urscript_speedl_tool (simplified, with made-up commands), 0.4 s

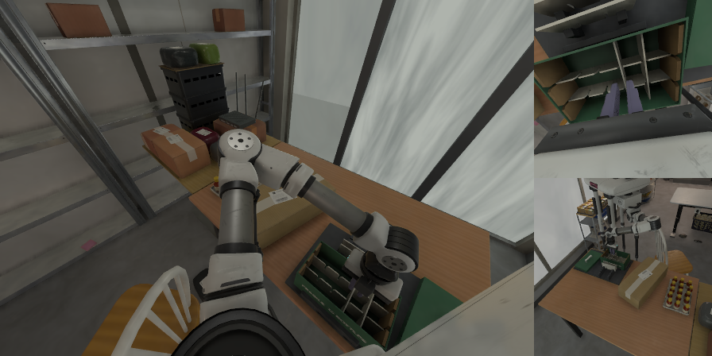R 245 548 166, 0 100 0, 72 0 -69, 14. Base. Head -21 41. Camera 668, 0 66 75, 100 0 0

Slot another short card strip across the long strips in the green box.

speedl(in_tool([0.045, -0.010, -0.046, 0.00, 0.01, 0.69]), a=5)
rq_move(223)
set_base([0.000, 0.000, 0.000])
set_head([0.00, 0.00])
